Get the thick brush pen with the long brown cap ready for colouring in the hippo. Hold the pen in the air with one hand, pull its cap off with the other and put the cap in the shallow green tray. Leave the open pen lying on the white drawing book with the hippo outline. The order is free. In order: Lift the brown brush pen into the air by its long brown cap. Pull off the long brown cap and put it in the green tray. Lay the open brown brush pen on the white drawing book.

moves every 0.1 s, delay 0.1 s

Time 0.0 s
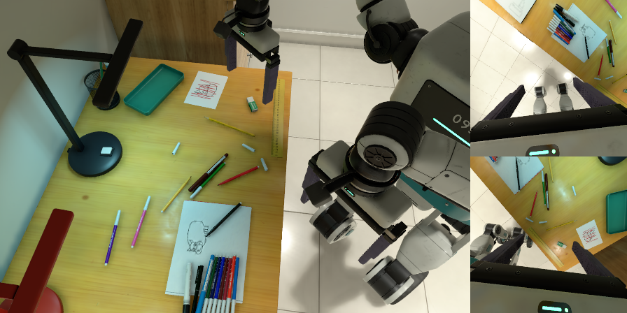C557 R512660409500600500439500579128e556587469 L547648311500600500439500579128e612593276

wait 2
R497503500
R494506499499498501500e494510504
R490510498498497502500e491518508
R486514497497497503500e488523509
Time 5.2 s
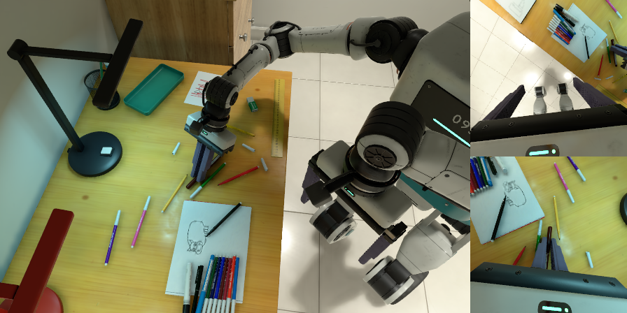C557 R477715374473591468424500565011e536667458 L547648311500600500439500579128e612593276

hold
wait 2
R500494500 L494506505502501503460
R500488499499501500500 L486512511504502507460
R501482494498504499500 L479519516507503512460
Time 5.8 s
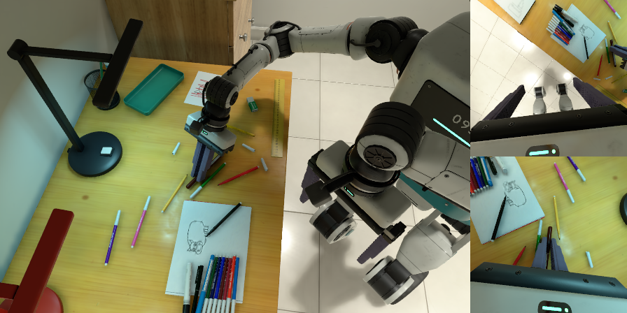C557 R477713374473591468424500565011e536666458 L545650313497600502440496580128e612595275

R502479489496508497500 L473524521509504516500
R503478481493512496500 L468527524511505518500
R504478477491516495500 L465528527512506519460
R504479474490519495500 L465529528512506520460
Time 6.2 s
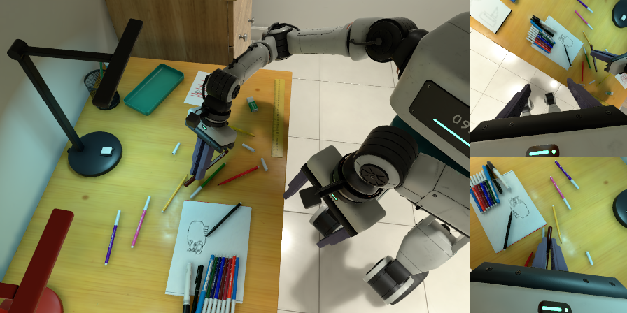C557 R478704368472589465435509575011e533668453 L532661322474595517449472581078e612605268

R504480473490520495500 L466529527512506520460e498531488
R505480472489520494500 L466529528512506520500e497533491
R504480472489520494500 L466528528512505521500
R504482474489519494500 L469526526511505519500
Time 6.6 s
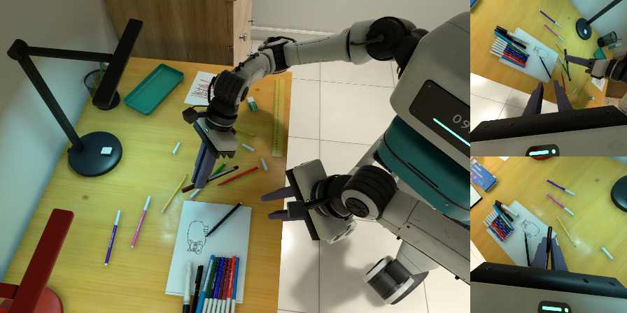C557 R480695356468586460462527588011e530673442 L517673335450579536469445578028e610620265

R504483476490517495500 L472522522510505517500
R503487482493513496500 L478518517508504514500
R502491487495509497500 L485513512505502510500
R500495494497505499500 L492506506502501505500
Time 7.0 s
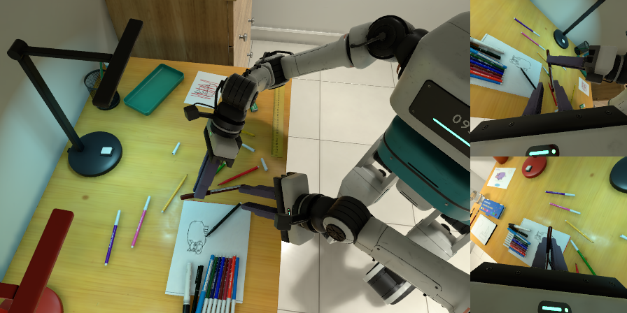C557 R482688347464583457485540590011e528675433 L507682344437560549488430570028e608633265

R500499498 L497502502501500502500
hold
hold
R500500501
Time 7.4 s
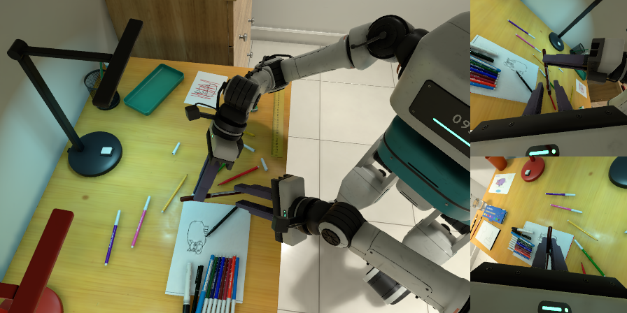C557 R482688346463582457488542590011e529675432 L505683345435557550491429569028e608635266

L499500500
L496503503
L493507506
L491509507
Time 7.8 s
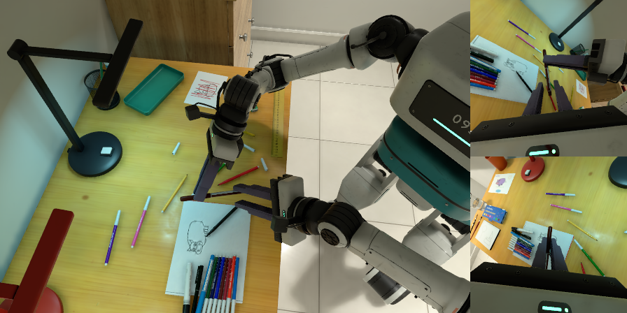C557 R482688346463582457488542590011e529675433 L505684345435557550491429569028e607635266

L490508506
L492506505
L495505504
hold
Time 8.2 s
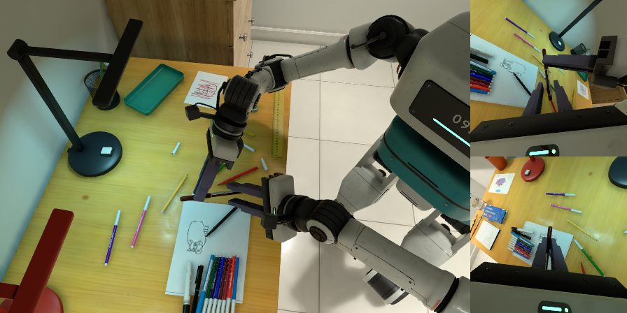C557 R482688346463582457488542590011e529675433 L501687348435557550491429569028e604637270

hold
hold
L499500500500500500472
hold
hold
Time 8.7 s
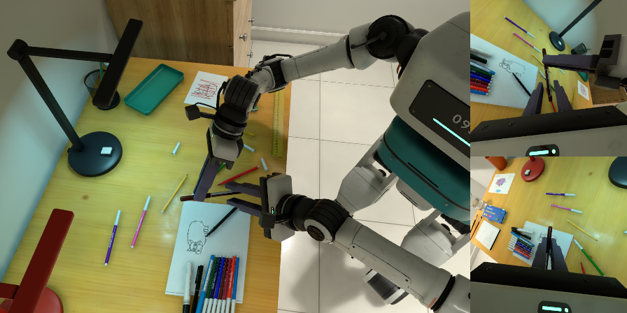C557 R482688346463582457488542590011e529675433 L500688349435557550491429569028e603638271

hold
hold
hold
hold
hold
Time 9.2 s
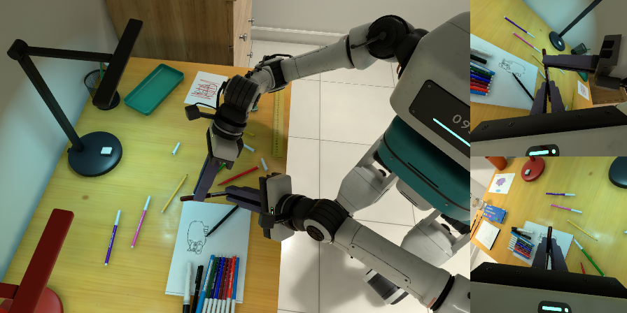C557 R482688346463582457487542590011e529675433 L500688349435557550491429569009e603638271

R497500499
R493500499
R488500499
R484500500
R483500498
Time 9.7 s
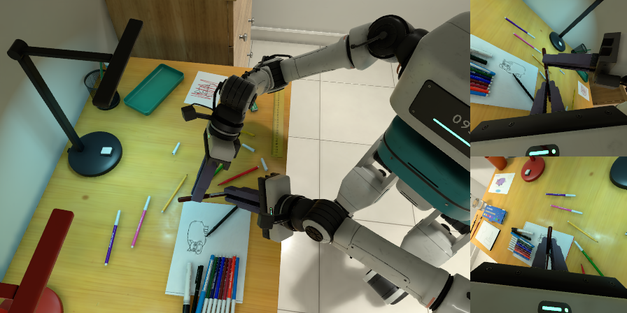C557 R479688346463582457488542590011e528675432 L500688349435557550491429569009e603638271

R479500497
R477500497
R477499497
R481499497
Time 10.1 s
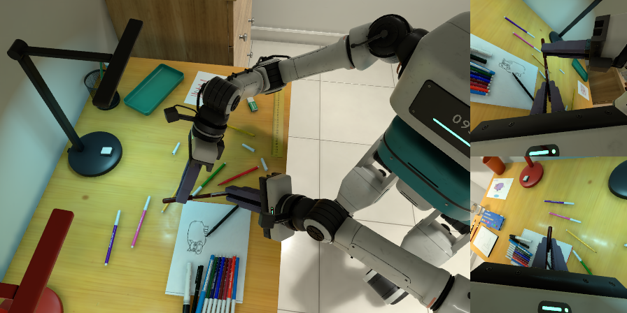C557 R470688345463583457488542590011e526673429 L500688349435557550490429569009e603638271

R486500498
R492500499
hold
hold
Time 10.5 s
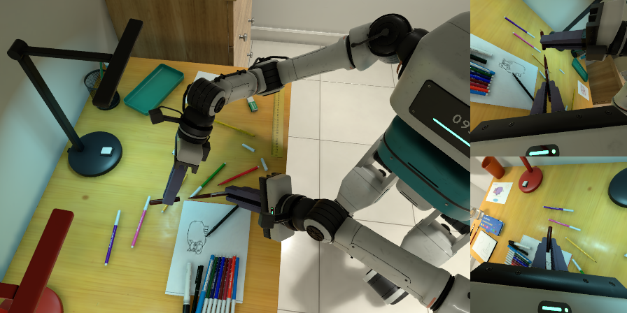C557 R464688344463582457488542590011e524672426 L500688349435557550490429569009e603638271

R500500500
R499500502
R498501509501501500500
R496502519503501500500
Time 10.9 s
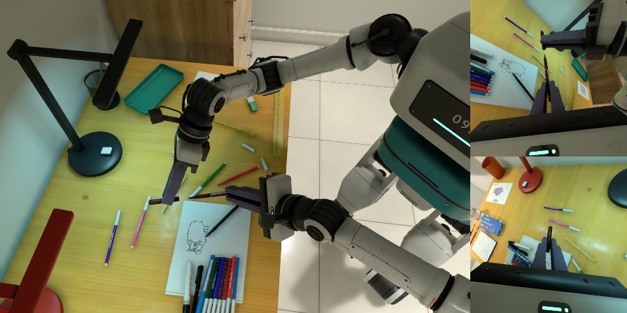C557 R464688345463582457488541590011e524672426 L500688349435557550491429569009e603638271

R494504530504502500500 L500501499499500500500
R492506539505502500500 L500502498497500500500
R491506545505502500500 L500505496493500499500
R490507549506503500500 L499508494488500498500
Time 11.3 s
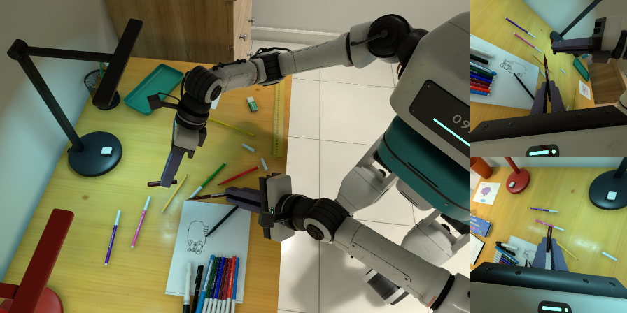C557 R461690359461585463490536593011e526670434 L500689348436559548490431572009e603637271

R490507551507503499500 L499511492484500498500
R489507551507503500500 L499514490480500498500
R489506551506503500500 L498515488478500498500
R489506551506503500500 L498514487478500497500
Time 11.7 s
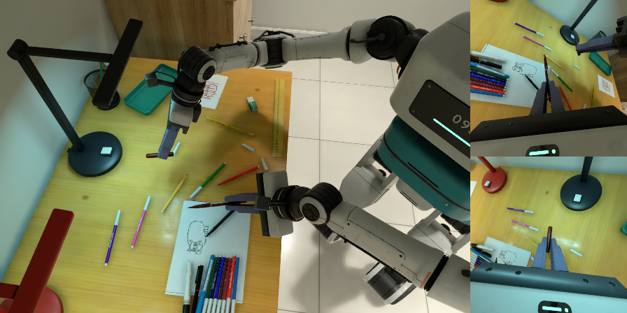C557 R455693384460588474495526596011e530666450 L499695343438573528489456589009e598629278

R490507550506502500500 L498514487478500497500
R490507551507502500500 L499514487478500497500
R490506551507503500500 L498514486481501498500
R490506551506503500500 L497515484484501498500
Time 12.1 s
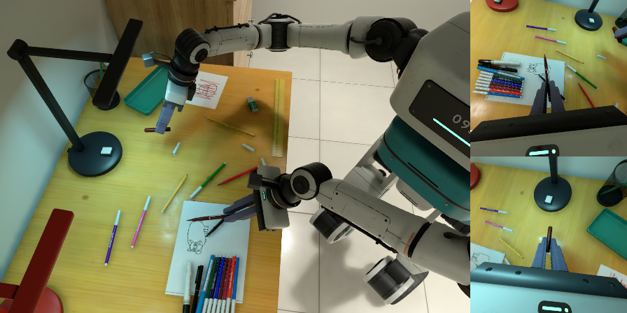C557 R451695404459590483497518598011e533662458 L499700338441581506488484598009e594625286

R490507550506503500500 L496515481488500498500
R489507551507503500500 L496514481492500499500
R489506551507503501500 L496512484
R490506551507503501500 L497509488499500500500
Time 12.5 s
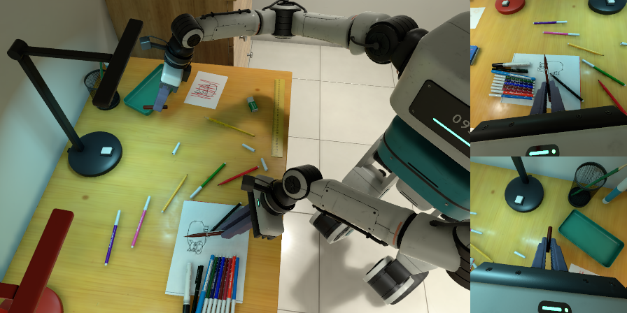C557 R446699429458591494502507600011e538656468 L497707330443582494489500599009e592626291

R491508548506503500500 L498505493
R491509544505503500500
R492511538
R494512532502501500500
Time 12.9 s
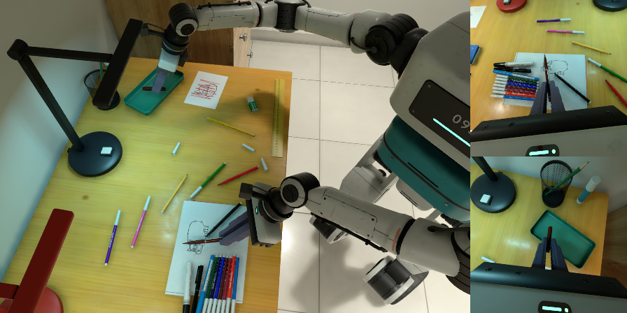C557 R443702447458591501505501600011e540654470 L496709328443582493488500599009e592627291

R496511523
R497508514
R498504507
hold
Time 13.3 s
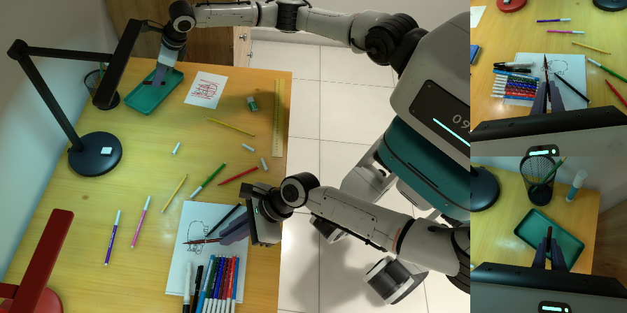C557 R441706456458591502506500600011e541655471 L496709328443582493488500599009e592627291

hold
hold
hold
R501506500500499501500 L500504500
R501512501 L501508500500499500500
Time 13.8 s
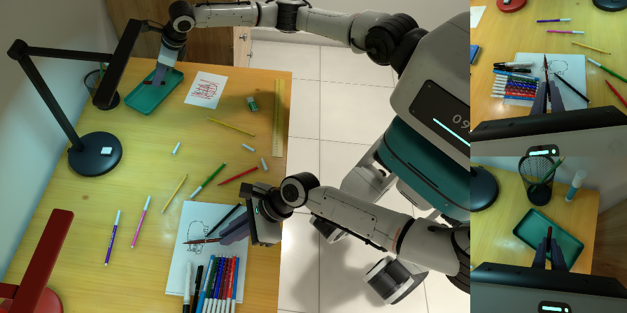C557 R441706456458591502506500600011e541655471 L496709328443582493488500599009e592627291

R500515501 L500510500
R500514500 L500509500
R500511500 L500507500
R500508500500500500510 L500504500500500500510
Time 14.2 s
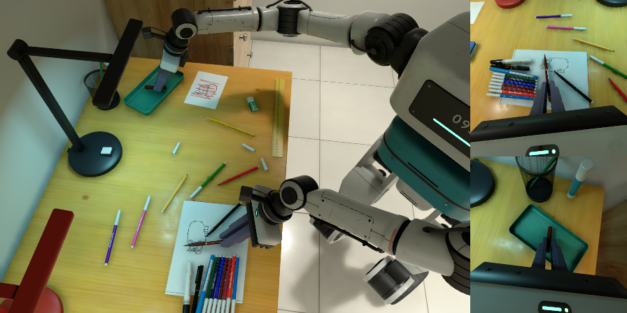C557 R441713456458591502505500600011e543659470 L496713328443582493488500599009e591630292

R500504500500500500509 L500502499500500500508
hold
hold
hold
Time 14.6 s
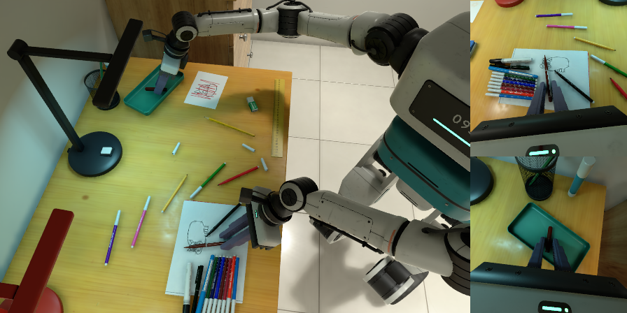C557 R441714456458591502505500600021e543659470 L496713328443582493488500599019e591630292

hold
hold
hold
R500494500 L500495500
R501488500500500500540 L501488500500500500540
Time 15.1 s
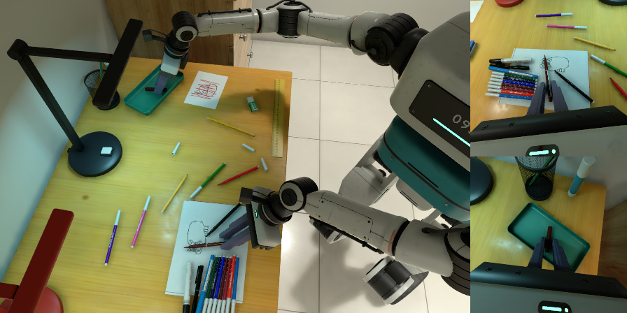C557 R441713456458591502505500600020e543659470 L496713328443582493488500599017e591630291

R505481499 L505481500500500500540
R510477497 L510477500500500500540
R517473495 L517473499500500500540
R523471493 L524471498500500500539
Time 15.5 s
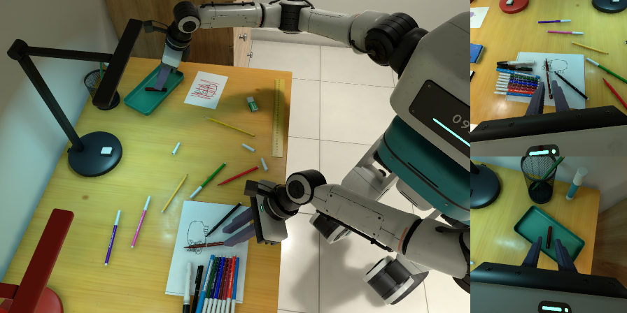C557 R445703455457590502505500600056e545657473 L501703328443582493488500599042e594622287

R526472493 L527471499e514470484
R526475494 L526474499
R521480495 L521481498500500499500
R515486495 L516487499
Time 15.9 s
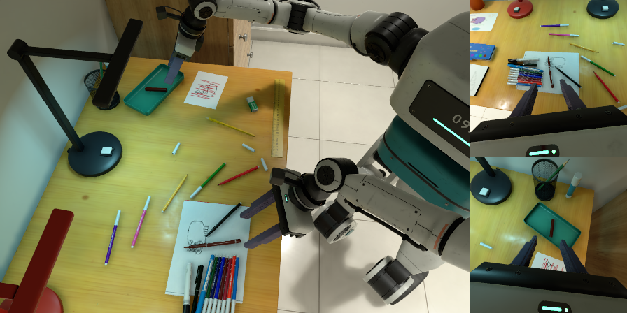C557 R456692452457590502505500600060e550661475 L512691327442581493488500599060e599611281

R508494497 L508493500
L502498500
hold
hold
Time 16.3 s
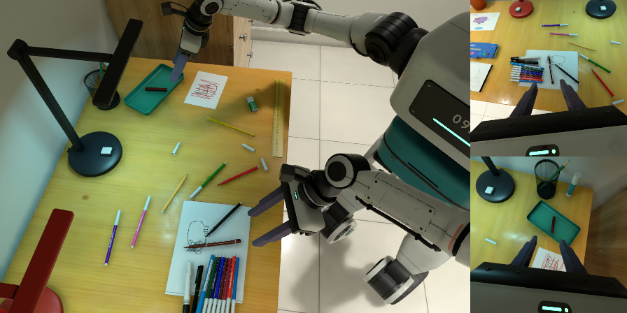C557 R458690451457590502505500600060e550661475 L514690327443582493488500599060e601610280

hold
hold
hold
hold
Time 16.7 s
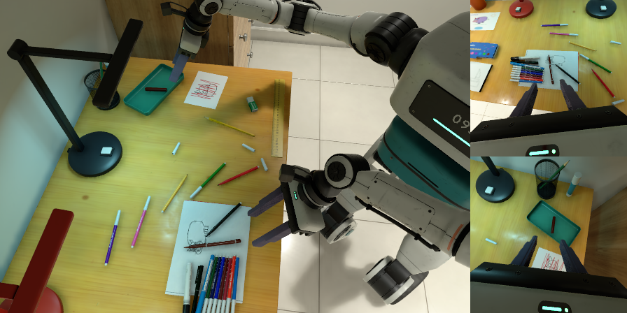C557 R458690451458591502505500600060e550661475 L514690327443582493488500599060e601610280

hold
hold
hold
hold
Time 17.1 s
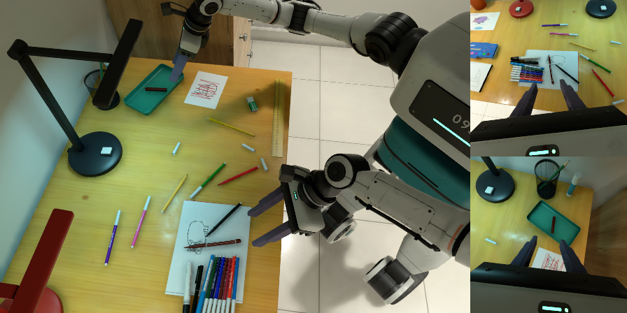C557 R458690451458591502505500600060e550661475 L514690327443582493488500599060e601610280

done
